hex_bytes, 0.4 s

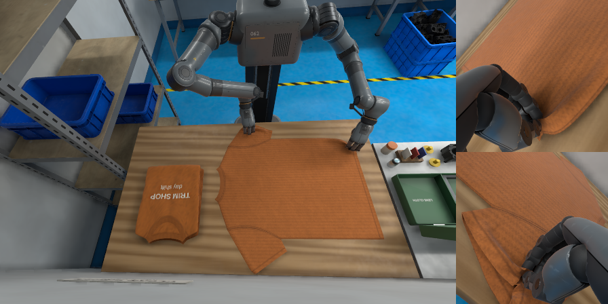R 48 942 651, 1 100 1, 10 1 -100, 0, tips 17 43 120, 24 56 122, 6 56 122, -13 56 121. L 538 941 530, -1 100 -1, 44 1 90, 0, tips 17 -43 120, 24 -56 123, 6 -55 123, -13 -55 121. Base. Camera 957, -7 87 48, 100 8 0

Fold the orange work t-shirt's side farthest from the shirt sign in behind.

7FE8177FF800800800FFF80F8577C97F27B67E88007D97F28027E57FF7FA7E4801800800800FFF8177897A97F28577CD8008337E2800800800800800800
